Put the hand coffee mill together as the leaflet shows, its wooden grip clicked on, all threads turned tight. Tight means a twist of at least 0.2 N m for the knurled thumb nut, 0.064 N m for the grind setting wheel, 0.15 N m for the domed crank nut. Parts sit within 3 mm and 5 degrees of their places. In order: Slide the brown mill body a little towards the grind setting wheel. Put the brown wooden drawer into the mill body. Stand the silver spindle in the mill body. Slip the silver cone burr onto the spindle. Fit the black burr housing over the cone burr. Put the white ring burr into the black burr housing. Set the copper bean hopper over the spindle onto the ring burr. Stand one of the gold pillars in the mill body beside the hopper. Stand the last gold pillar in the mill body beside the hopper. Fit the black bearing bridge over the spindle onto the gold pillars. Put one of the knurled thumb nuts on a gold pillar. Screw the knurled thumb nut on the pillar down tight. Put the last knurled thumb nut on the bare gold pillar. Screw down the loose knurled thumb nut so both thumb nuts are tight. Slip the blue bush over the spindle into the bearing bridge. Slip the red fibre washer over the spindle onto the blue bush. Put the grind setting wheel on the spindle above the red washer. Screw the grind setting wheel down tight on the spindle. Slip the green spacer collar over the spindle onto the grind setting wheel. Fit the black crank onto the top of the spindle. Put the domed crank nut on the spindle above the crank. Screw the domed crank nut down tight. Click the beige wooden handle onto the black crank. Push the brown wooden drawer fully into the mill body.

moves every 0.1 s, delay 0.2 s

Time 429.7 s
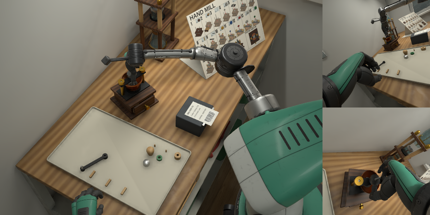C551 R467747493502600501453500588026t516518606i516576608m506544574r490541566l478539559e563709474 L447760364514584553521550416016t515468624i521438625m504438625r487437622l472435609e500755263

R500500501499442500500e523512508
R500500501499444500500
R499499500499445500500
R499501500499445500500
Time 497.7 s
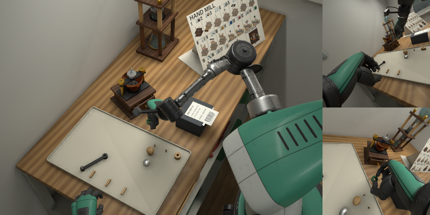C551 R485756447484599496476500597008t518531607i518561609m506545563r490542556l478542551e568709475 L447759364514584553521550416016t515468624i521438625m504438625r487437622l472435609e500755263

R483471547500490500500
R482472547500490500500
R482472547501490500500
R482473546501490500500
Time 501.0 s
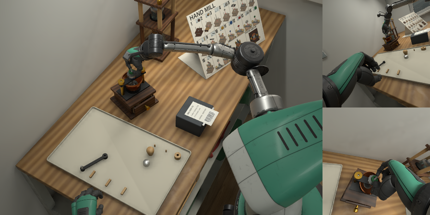C551 R468745493487599492444500583008t517531607i519562609m506545562r490543556l478542550e572712477 L447759364514584553521550416016t515468624i521438625m504438625r487437622l472435609e500755263

R500502500
R500503500500500501500
R501503500
R501502500
R500502500
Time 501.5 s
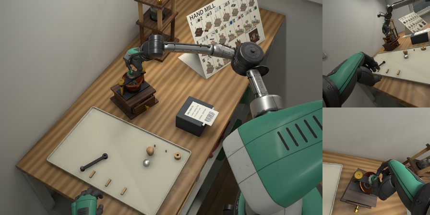C551 R468746493486599492444499583008t517531607i519562609m506545562r490543556l478542550e573713478 L447759364514584553521550416016t515468624i521438625m504438625r487437622l472435609e500755263

hold
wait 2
Rt500502499i500496498
Rt500500501i500499500
Rt500499500i500501500
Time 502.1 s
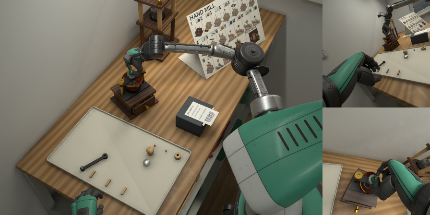C551 R468746493486599492444499583008t517531607i518562609m506545562r490543556l478542550e573713478 L447759364514584553521550416016t515468624i521438625m504438625r487437622l472435609e500755263

Rt500498500i500502500
Rt500497500i500503500
Rt500496500i500503500
Rt500498500i500504500m500500501r500500501l500500501
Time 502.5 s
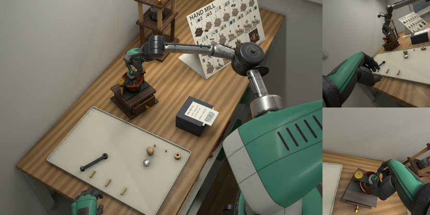C551 R468746493487599492444499583011t517528607i518564608m506545562r490543556l478542550e573713478 L447759364514584553521550416016t515468624i521438625m504438625r487437622l472435609e500755263

Rt500500499i499502500m500499505r500498504l500498504
Rm500499506r500499504l501497504
Ri499500499m500500506r500498506l501499503
Rm500500506l501498503
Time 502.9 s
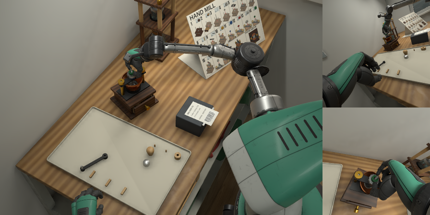C551 R468746493487599492444499583013t517527606i517567608m506544568r490541560l478540554e573713478 L447759364514584553521550416016t515468624i521438625m504438625r487437622l472435609e500755263

Rm500500505r500500504l501498503
Rm500500504r500500502l501499503
R501494500m500500502r500500502
R501484500r500500502
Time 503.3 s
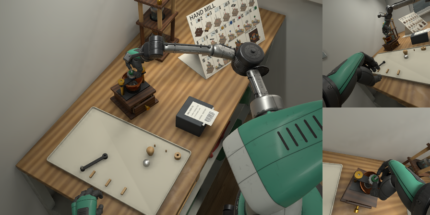C551 R468746493487599492444499583013t517527606i517567608m506544573r490540564l479538557e573713478 L447759364514584553521550416016t515468624i521438625m504438625r487437622l472435609e500755263

R498474494t500501500i500499500l500501502e494488496
R493470483501500499500t500504499i500497499m500500499r500500499l500501500e488484493
R487481471t500501500i500499500m500500501r500500501l500500501e483483491
R482504460501500498500t500503499i500497499m500500499r500500499l500500499
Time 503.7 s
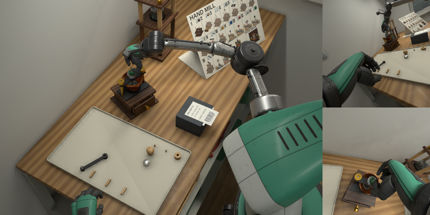C551 R467737491487599492444499583011t517528606i517566607m506544574r490540565l479539559e570709476 L447759364514584553521550416016t515468624i521438625m504438625r487437622l472435609e500755263

R480520454501500497500t500499500i500499500m500500501r500500501l500500501
R479526453502500497500t500502499i500497499m500500499r500500499l500500499
R479525453502499498500t500499501i500501501m500500501r500500501l500500501
R480525453501499498500e470496485
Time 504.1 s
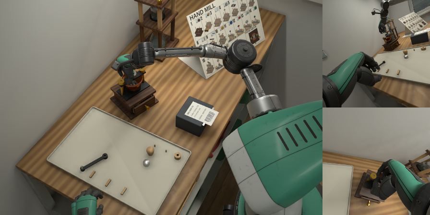C551 R458744471491599495444499583008t517530605i518563607m506543573r490540565l478539559e561706472 L447759364514584553521550416016t515468624i521438625m504438625r487437622l472435609e500755263

R480525452501500498500e469495482
R480525452501500498500e468498480
R480525453501499498500l501500500e467501478
R480525453501499498500e467501475
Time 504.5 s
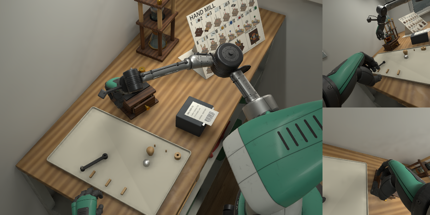C551 R451753454494600496444500583010t517529606i518565608m506543574r490540566l478539560e548705465 L447759364514584553521550416016t515468624i521438625m504438625r487437622l472435609e500755263

R480525453501500498500
R480525453501500498500
R480525453501500498500
R480524454501499499500e469509464
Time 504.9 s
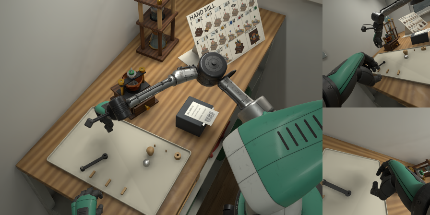C551 R441765433498600498443500583010t517529606i518565608m506543574r490540566l479539560e534707454 L447759364514584553521550416016t515468624i521438625m504438625r487437622l472435609e500755263

R483521459501499499500
R487517467501500499500
R491512477
R494507486
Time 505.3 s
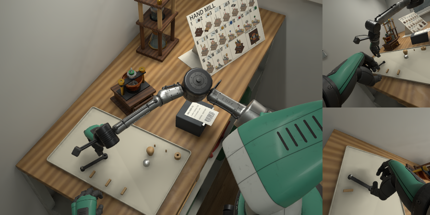C551 R435772419500600500443500582010t517529606i518565608m506543574r490540566l479539560e523711440 L447759364514584553521550416016t515468624i521438625m504438625r487437622l472435609e500755263

R497503494
R499500498
hold
hold
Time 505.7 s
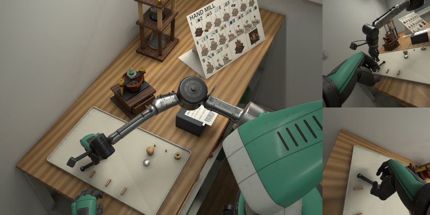C551 R433774415500600500443500582010t517529606i518565608m506543574r490540566l479539560e521712437 L447759364514584553521550416016t515468624i521438625m504438625r487437622l472435609e500755263

R500509500
R499518501
R499529501
R499531501501500500500e496512496
R500524500
R500510500500500500500
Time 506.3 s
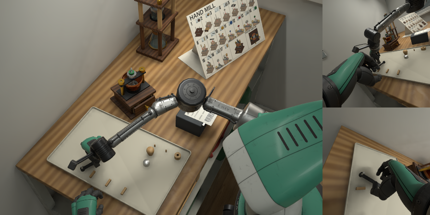C551 R433785415500600500443500582010t517529606i518565608m506543574r490540566l479539560e519717436 L447759364514584553521550416016t515468624i521438625m504438625r487437622l472435609e500755263

R501503500
hold
Rt500503500i500497500
Rt500505500i500495500
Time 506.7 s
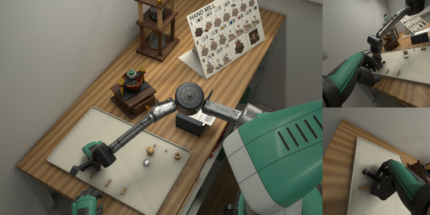C551 R433788415500600500443500582010t517529606i518565608m506543574r490540566l479539560e519718436 L447759364514584553521550416016t515468624i521438625m504438625r487437622l472435609e500755263

Ri500495500
Ri501495500
Ri501495500
Rt500501500i500497500
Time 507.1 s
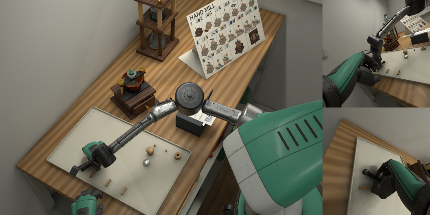C551 R433787415500600500443500582002t517534606i518559608m506543574r490540566l479539560e519718436 L447759364514584553521550416016t515468624i521438625m504438625r487437622l472435609e500755263

Rt500502500i500500499
Rt501501499i501497498m500500499r500500499
Rt501504497i501493496m500500497r500500497l500500498
Rt501501498i501495498
Rt500503498i500495498m500500497r500500497l500500497
Rt500504498i501495498m500500497r500500497
